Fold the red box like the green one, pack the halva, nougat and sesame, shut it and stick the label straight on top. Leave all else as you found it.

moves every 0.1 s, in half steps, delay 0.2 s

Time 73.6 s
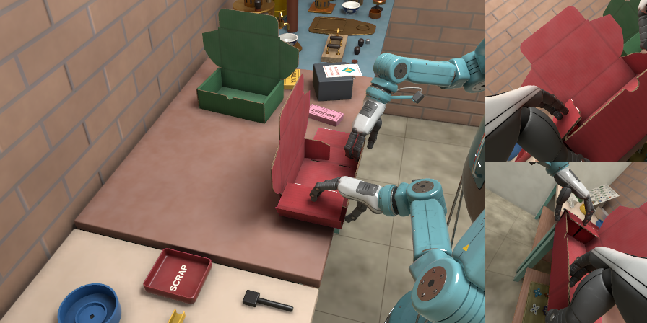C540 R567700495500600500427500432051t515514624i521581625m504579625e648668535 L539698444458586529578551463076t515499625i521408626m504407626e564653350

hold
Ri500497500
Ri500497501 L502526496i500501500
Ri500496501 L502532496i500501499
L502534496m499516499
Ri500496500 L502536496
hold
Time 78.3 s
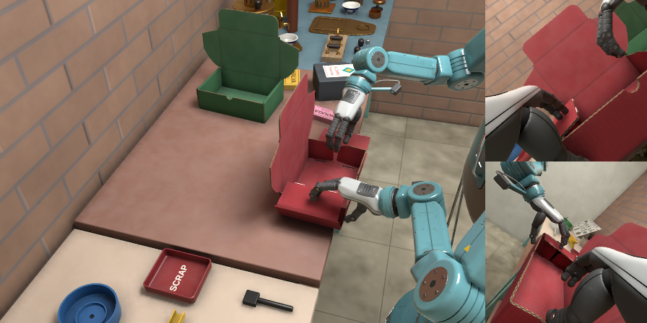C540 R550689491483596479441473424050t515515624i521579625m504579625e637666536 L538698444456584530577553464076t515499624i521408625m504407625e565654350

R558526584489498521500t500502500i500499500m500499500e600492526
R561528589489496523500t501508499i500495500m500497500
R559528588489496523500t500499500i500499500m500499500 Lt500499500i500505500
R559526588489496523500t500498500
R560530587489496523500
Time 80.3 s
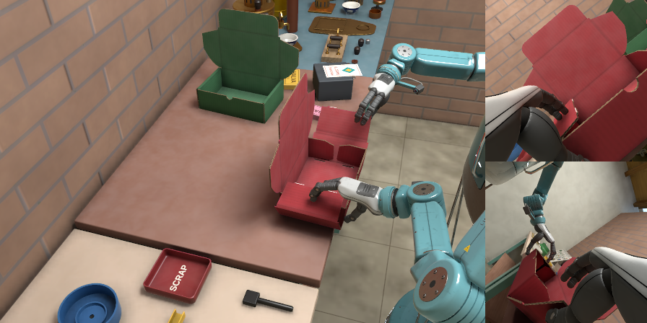C540 R567684508449576461463439430047t515515624i521578625m504577625e668665536 L538698444456584530577553464076t515499624i521408625m504407625e565654350

R457474430505510511500
R460486435505508511500
R470494455502506508500
Rt499502500
R495502496 Lt500499501
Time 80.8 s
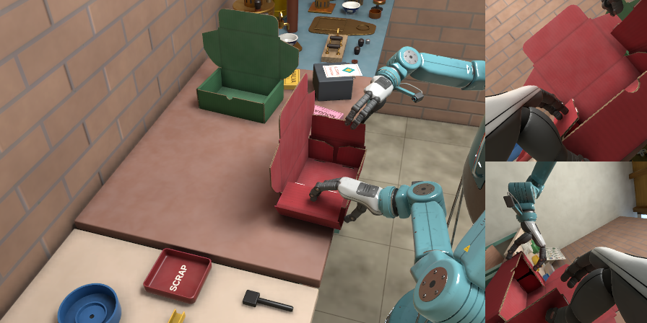C540 R557676491439573468464439430046t516516624i521578625m504577625e662669531 L538698444456584530577553464076t515499624i521408625m504407625e565654350

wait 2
R496502500 Lt500498500
R497502502 Li500503501
R501502532501502502500
R509504572503506505500 Lm500530496
R512506600501508506500
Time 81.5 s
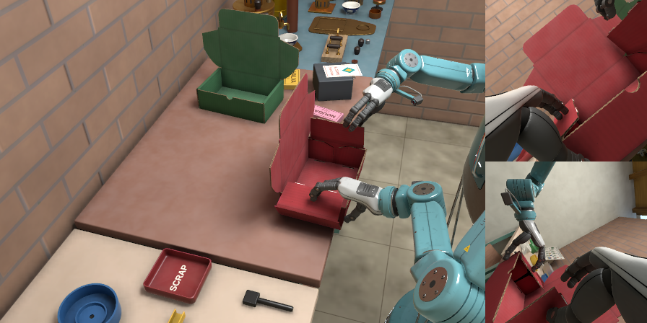C540 R557676490438572469463438430046t515517624i521578625m504577625e661670529 L538698444456584530577553464076t515499625i521408625m504407625e565654350

R514508607501506506500
R513516605501506506500
R513526602502508508500t500499500
R512538600501508506500
R511546599503508505500
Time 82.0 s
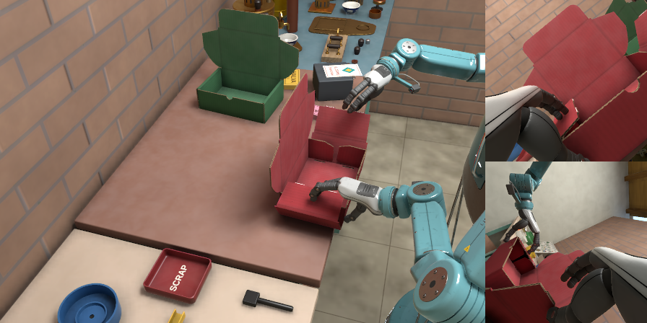C540 R560677513433569473463437431045t515517624i521578625m504577625e668666535 L538698444456584530577553464076t515499625i521408626m504407625e565654350

R506562583503508505500 Li500503500
R502580557501508506500
R488572507501508506500
R471544457503508505500
R464508438504506502500
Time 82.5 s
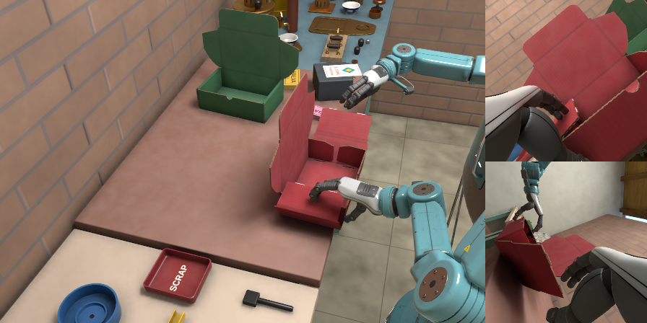C540 R563689535428565478463436433046t515517624i521578625m504577625e667668532 L538698444456584530577553464076t515499625i521408626m504407625e565654350

R467484445 Lt499499499
R471470457
R471468459 Lm500531495
R464468449
R453470430 Li501503500
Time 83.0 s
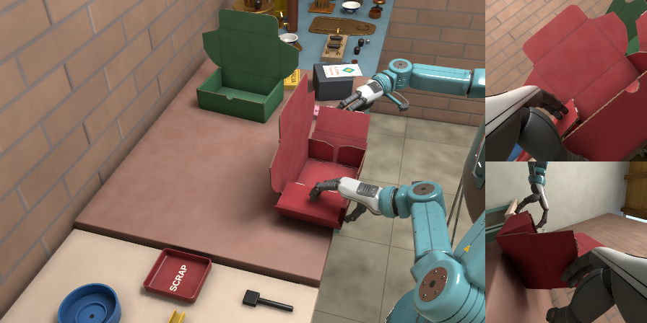C540 R556693524425563483462436433046t515517624i521578625m504577625e664672526 L538698444456584530577553464076t515499624i521408625m504407625e565654350

R450480418 Lt500499501
R453496416
R463516429
R472530442 Lm500530496
R476534465510500496500i500504501 Lt500498500
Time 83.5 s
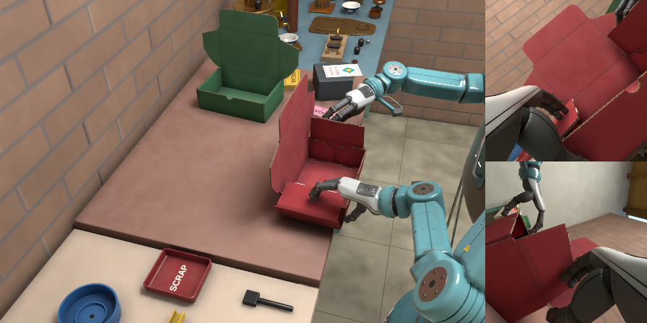C540 R545687507425563483462436433045t515517624i521576625m504577625e658674522 L538698444456584530577553464076t515499624i521408625m504408625e565654350

R477528486524500490500 Li500502501
R482520497533502485500i500503501 Lt500498500
R489516497536502483500
R493510497526502489500
R495506499513502494500i500499500 L506540494
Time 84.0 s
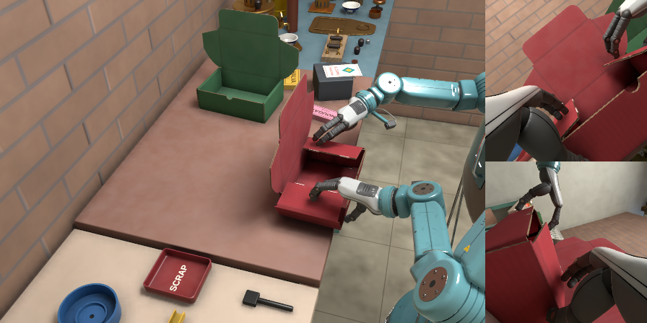C540 R540693499428569492458448426047t515516624i521579626m504577625e653675520 L538698444456584530577553464076t515499624i521408625m504408625e565654350

Ri501498500
hold
Ri501497500
R497504499505500497500
R492510495516498492500
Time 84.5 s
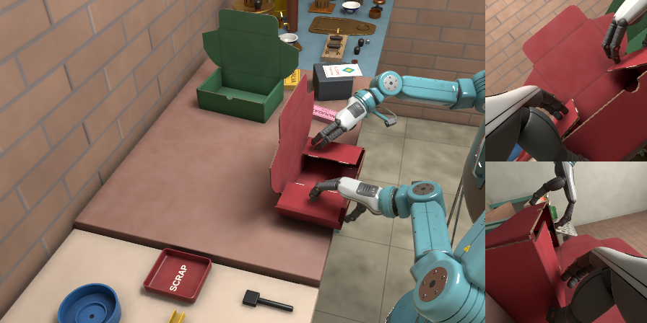C540 R539694499432573501455459421047t515516624i521579626m504577625e651675520 L538698444456584530577553464076t515499624i521408626m504407625e565654350

R490514492529498487500t500502500i500495499m500498500
R491518494533498485500t501506499 Lt500498501m500530497
R495518499532500483500t502519497i499489498m500494499 Li500502500
R496522500528500481500t503531492i499481496m500491498
R494528501525500475500t503527493
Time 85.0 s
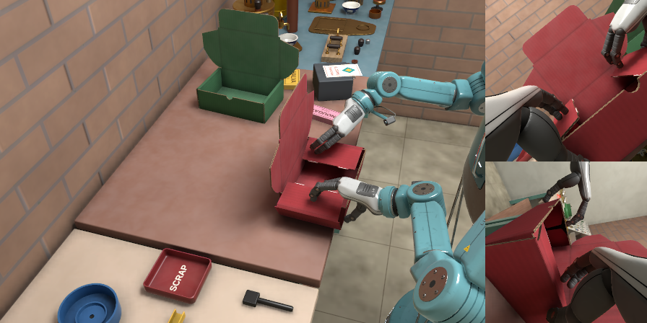C540 R539696498437577513453477415043t515517624i521576625m504576625e647675519 L538698444456584530577553464076t515499624i521408626m504407625e565654350

R492538498521496469500t505527492i500482495m500491498 Li501502500
R490542495516496469500t507524492i500484495m500492498
R491542494514498473500t507520494i500489497m500494499 Lt501498499m502530496
R497540495511498477500t506524491i500488496m500496499
R499540498t507526489i500487496m500497499
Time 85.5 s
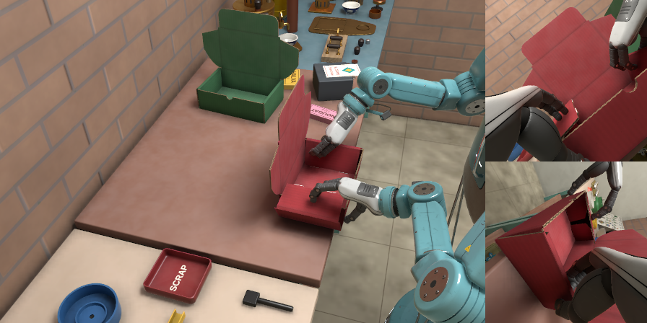C540 R538701500453583530452505412014t511533622i520561622m504563622e637674519 L538698443455584530577553464076t515498625i521408625m502408625e565654350

R501538502t507529489 Lm502530496
Rt508530488i500486496
R502538503498498492500t508531487i500485495m500497499 Lt500499500
R504536507492498495500
R504536510486498499500t508532486i501484494m500496499
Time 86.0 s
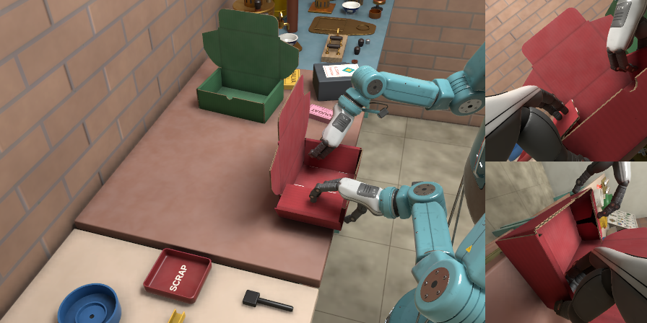C540 R538702500459584534453512413015t511531623i520561622m504560622e633674518 L538698443455584530577553465075t516498624i521408625m503407625e565654350

R505534511483500503500 Lt499499501
R505534511483500503500t509532486e526504500
R505532511483498503500e523504500 Lm502530496
R505532511485498502500e521502504 Li500502501
R504530510483498503500
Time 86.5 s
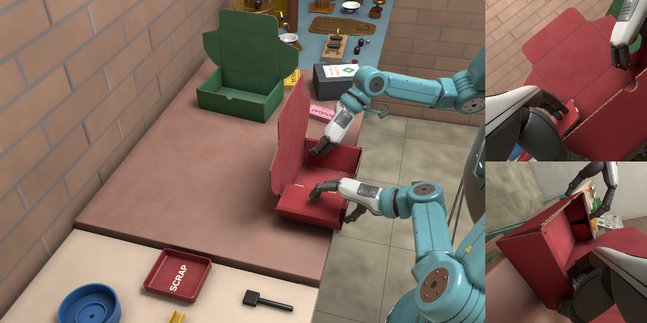C540 R538702501454585524453499412012t510534621i521561623m504562623e637674520 L538698443455584530577553465076t515499624i521408625m504408625e565654350

R504528510483498503500
R502526508483500503500
R502526508485500502500
Rt509525488i498480492m501491496
R500524504
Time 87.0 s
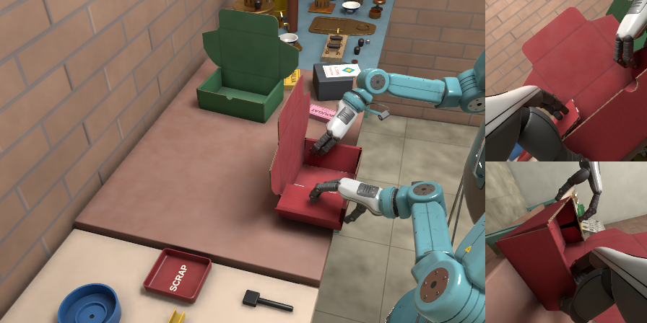C540 R539702502447584511454483413011t509538620i522564624m504565624e642674521 L538698443455584530577553465076t515499625i521408626m504408625e565654350

hold
hold
R500518504496500498500 Lt499499499i500502500
R500512504493500500500
R500508504491500501500
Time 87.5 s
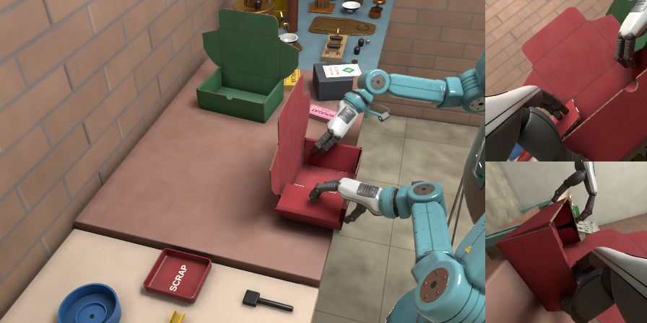C540 R539702502446584508454479414011t508540619i519565624m504566624e643674521 L538698443455584530577553465076t515499625i521408626m504408625e565654350

R499504503492500502500 Lt499498500
R498504501494500501500t510526488i501476491m500486496 Li499501500m501529497
hold
hold
Rt507525487i496483492m500488495 Lt499498501
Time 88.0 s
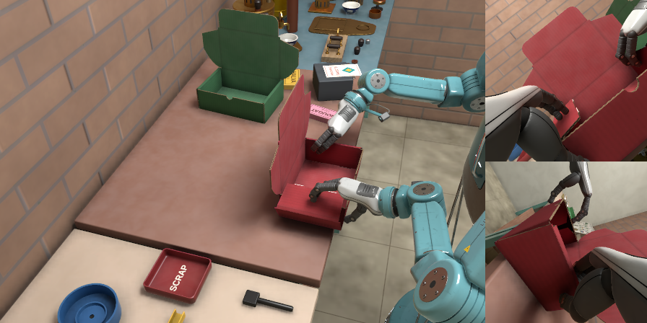C540 R539702503445583503455473415003t510543619i521558623m504563623e644674522 L538698443455584530577553465076t515499624i521408625m504408625e565654350

hold
L508526498
L510502496m501529497
R497504499501498497500 L511486491493506488500t500494500i500504500m500510499
R497504499503498498500 L508480479495512496500t500491500i500504500m500501499
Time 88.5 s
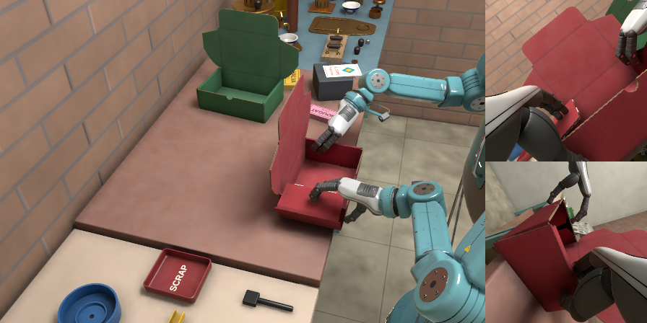C540 R539702502445583503455473415003t510542620i521557623m504562624e644674522 L538698443455584530577553465076t515499624i521408625m504408625e565654350

R499504498505500497500 L504480467496520505500t500489500i500506500m499495500
R499504498507500496500 L498478462497528511500t500491500i500506500m500498500
R499504498509500495500 L493484458498532515500t500492500i500507500m500502500
R500506500509500495500 L487492456498532515500t500491500i500507500m500504500
R500506500 L489498471499520510500t500491499i500508500m500505500
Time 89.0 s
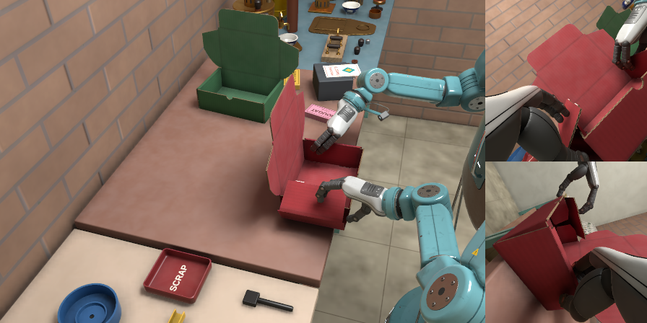C540 R539702502446584506455477414003t509542620i521557623m504562624e643674522 L540692437458585532571552453060t515490624i521415625m504414625e565646340

Lt500491499i500508500m500506500
Lt500490498i500508499m500507499
R500500500500500500500 L500500500t501490498i500508498m500507499
Lt501491499i500506499
Li500505500m500505500
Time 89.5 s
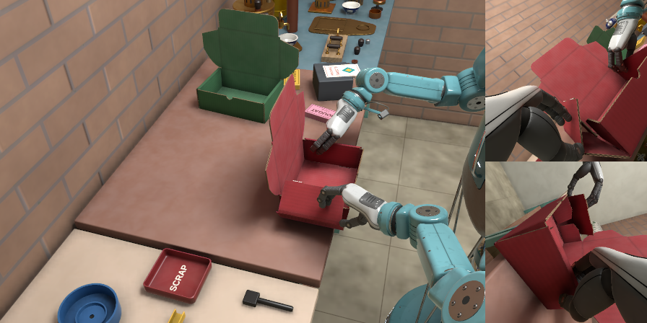C540 R539702502448585509455481413003t510542620i521558623m504562624e642674522 L538691432457582537559557443040t515479624i521425625m504421625e566638332

Rt507527486i499483493 Lt500501501i500501501
Lt499504501i500499501m500501501
Rt507526487i500484493m501489496 Lt499509502i501495501
Rt506519492i500488495m501491497 L500502500501500502500t499512501i501489501m500494501
R501502502t505516493i500490496m501492497 L499502498501502506500i501488500
